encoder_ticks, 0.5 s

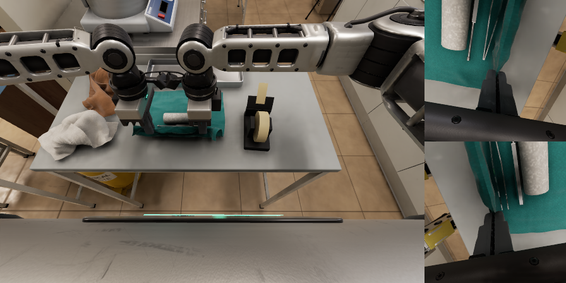R joints 77 11 -93 95 84 -87 -5, 356 25 854, -12 -1 -99, 99 0 -12, 2. L joints 78 47 -94 115 84 -85 -22, 355 167 854, -13 0 -99, -99 0 13, 2. Torso joints 398. Base. Head 0 62. Camera 104 0 1252, 47 0 -88, 0 -100 0
2927,2169,991,3132,3005,1058,1992,2,2932,2582,983,3356,3002,1081,1801,2,398,0,0,2048,2049,2754

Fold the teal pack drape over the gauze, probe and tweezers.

2926,2150,1012,3025,3052,1035,1902,3,2937,2540,995,3246,3056,1051,1731,3,398,0,0,2048,2051,2753
